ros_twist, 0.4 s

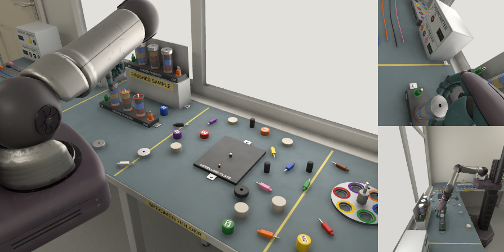R 467 577 110, 0 0 -100, 52 85 -1, 49, tips 15 15 124, 24 79 126, 6 78 125, -10 40 66, -21 39 59. Base. Camera -9 -525 665, 51 67 -55, 78 -62 -4

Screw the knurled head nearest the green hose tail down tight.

twist: {linear: {x: 0.000, y: 0.000, z: 0.000}, angular: {x: 0.00, y: 0.00, z: 0.02}}
gripper: {position: 0.039}
thumb: {thumb_x: 0.001, thumb_y: 0.014, thumb_z: 0.000}
index: {index_x: 0.000, index_y: -0.015, index_z: 0.000}
middle: {middle_x: 0.000, middle_y: -0.013, middle_z: 0.000}
ring: {ring_x: 0.000, ring_y: 0.000, ring_z: 0.000}
little: {little_x: 0.000, little_y: 0.000, little_z: 0.000}
cmd_vel: {linear: {x: 0.000, y: 0.000}, angular: {z: 0.000}}
